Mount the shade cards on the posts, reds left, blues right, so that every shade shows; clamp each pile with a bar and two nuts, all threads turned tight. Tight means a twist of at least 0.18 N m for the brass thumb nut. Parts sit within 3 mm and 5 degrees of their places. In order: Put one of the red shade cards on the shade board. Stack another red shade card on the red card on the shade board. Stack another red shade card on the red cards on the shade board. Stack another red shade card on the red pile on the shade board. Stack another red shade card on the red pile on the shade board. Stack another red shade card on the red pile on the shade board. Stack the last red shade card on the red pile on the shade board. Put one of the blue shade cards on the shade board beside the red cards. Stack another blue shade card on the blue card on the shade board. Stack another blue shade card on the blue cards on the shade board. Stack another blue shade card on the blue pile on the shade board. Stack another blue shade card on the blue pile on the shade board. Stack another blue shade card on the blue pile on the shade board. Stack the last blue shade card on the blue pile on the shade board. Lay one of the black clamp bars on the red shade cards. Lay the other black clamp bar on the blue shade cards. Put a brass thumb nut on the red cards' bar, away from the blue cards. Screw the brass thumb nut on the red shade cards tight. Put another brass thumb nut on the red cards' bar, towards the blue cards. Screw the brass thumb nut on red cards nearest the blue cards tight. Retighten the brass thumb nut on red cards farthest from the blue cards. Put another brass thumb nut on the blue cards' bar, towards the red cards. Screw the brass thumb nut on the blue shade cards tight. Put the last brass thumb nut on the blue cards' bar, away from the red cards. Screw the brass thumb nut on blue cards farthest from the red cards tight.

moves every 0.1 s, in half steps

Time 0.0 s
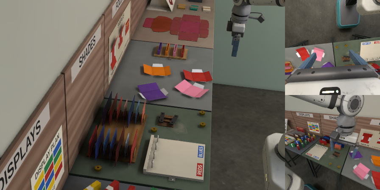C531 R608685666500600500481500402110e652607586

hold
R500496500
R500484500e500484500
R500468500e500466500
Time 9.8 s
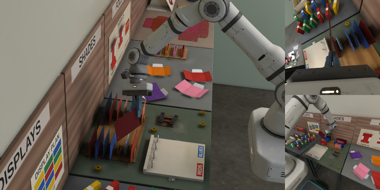C531 R507728592501581442414531541002e569615601

R550492470477522481500
R551494469479522480500
R553494468479524480500
R555496467479524480500
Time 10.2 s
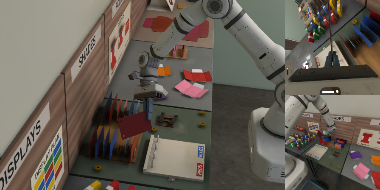C531 R518726585500571429428549549002e572613603

R556500469476524479500
R556504469476524479500
R556504469477524481500
R555506467479522480500
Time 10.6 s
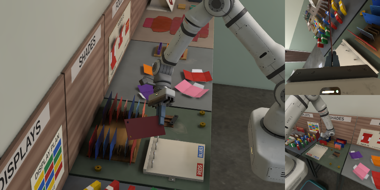C531 R530727579496558419445567550002e574612606

R553508468479522480500
R552510471477524481500
R552510471477524481500
R551512472479524480500
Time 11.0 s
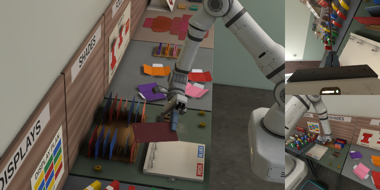C531 R540729573489546412462580547002e574615610

R546514472479522480500
R543516474477522481500
R540516478477524481500
R539516479479524480500
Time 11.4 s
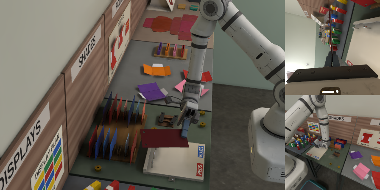C531 R550732567478532408484592536002e572621616

R534518479479524480500
R527518484479524480500
R524518486477522481500
R519518489477522481500
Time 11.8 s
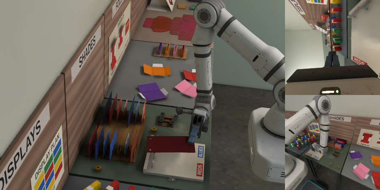C531 R557736563466521408503598522002e569631623

R514520492479524480500
R509522495481522481500
R507520496485518486500
R503518498490510492500
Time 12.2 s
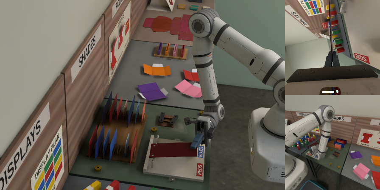C531 R559741562454514412518598506002e566643628

R502514499495504496500
hold
hold
R500500500500500500500
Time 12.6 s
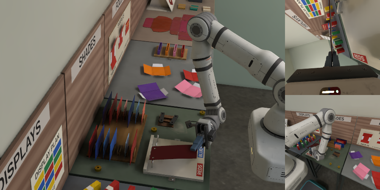C531 R559743562453513413520598503002e565646629

hold
hold
R500508500
R498518501
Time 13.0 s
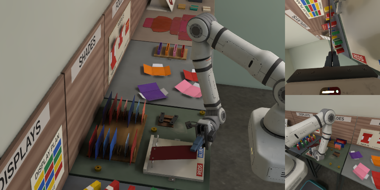C531 R559744562453512413520598503002e565647629

R498518501
R500514500
R502514499
R500514500
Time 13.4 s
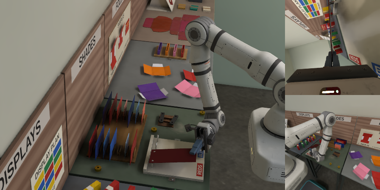C531 R559747562452512413520598503002e564651630

hold
hold
hold
R500500500500502500511
hold
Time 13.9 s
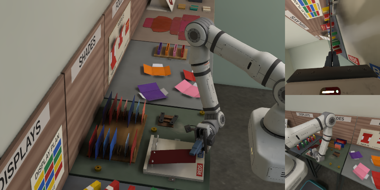C531 R559748562452513413520598503002e564652630

hold
hold
R502500499500500500540
R504500500500500500540
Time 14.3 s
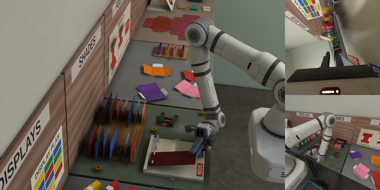C531 R559748562452512413520598503022e564652630

R509500499500500500540
R515498498500500500539
R520498495
R521498497
